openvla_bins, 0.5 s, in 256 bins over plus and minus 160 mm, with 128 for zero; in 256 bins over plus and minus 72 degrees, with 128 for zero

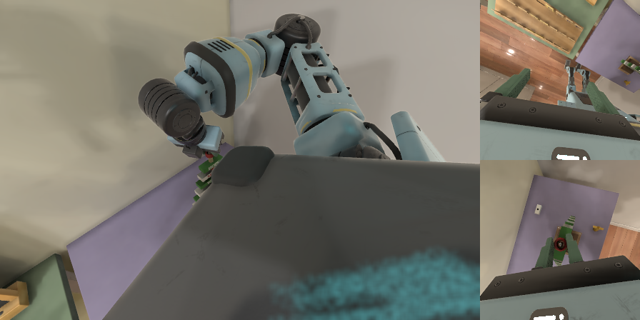R -87 -25 456, 12 27 95, 97 16 -17, 24. L -419 188 -170, 0 71 71, 46 -63 63, 110. Base. Head -63 45. Camera 622, 0 -71 -71

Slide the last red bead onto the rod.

128 133 133 128 128 128 28 128 128 128 128 128 128 255 128 128 128 128 128
